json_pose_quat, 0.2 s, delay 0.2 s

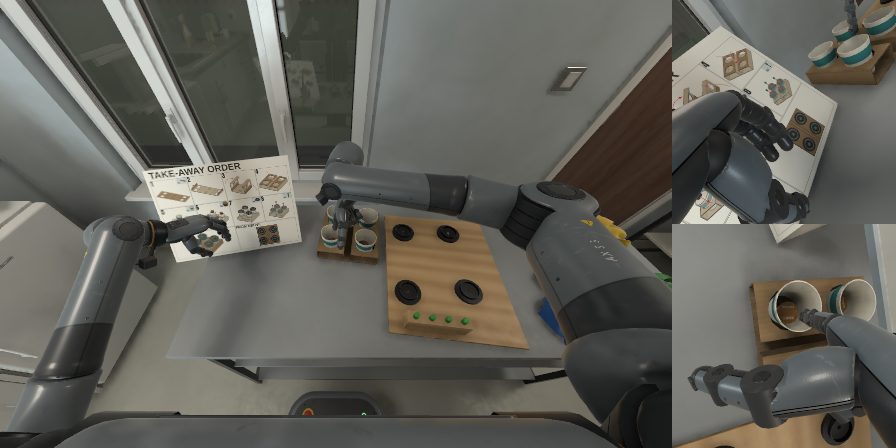R 525 -57 158, -46 -47 -75, 66 39 -64, 60, tips 83 15 105, 33 143 96, 6 40 64, -13 38 59. L 508 342 134, 13 -21 -97, -77 60 -23, 44, tips 17 -17 124, 26 -77 124, 6 -77 124, -15 -77 121. Base. Head 0 49. Camera 128 0 654, 66 0 -75, 0 -100 0
{"right": {"position": [0.525, -0.057, 0.158], "rotation": [0.100, -0.437, -0.828, 0.336], "gripper": 0.060, "thumb": [0.083, 0.015, 0.105], "index": [0.033, 0.143, 0.096], "middle": [0.006, 0.040, 0.064], "ring": [-0.013, 0.038, 0.059]}, "left": {"position": [0.508, 0.342, 0.134], "rotation": [0.013, -0.432, 0.893, -0.124], "gripper": 0.044, "thumb": [0.017, -0.017, 0.124], "index": [0.026, -0.077, 0.124], "middle": [0.006, -0.077, 0.124], "ring": [-0.015, -0.077, 0.121]}, "base": [0.000, 0.000, 0.000], "head": [0.001, 0.849]}

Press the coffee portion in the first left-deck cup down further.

{"right": {"position": [0.529, -0.057, 0.149], "rotation": [0.102, -0.436, -0.828, 0.337], "gripper": 0.061, "index": [0.034, 0.146, 0.093], "middle": [0.006, 0.040, 0.065]}, "left": {"position": [0.508, 0.341, 0.134], "index": [0.027, -0.077, 0.124]}, "head": [-0.001, 0.850]}
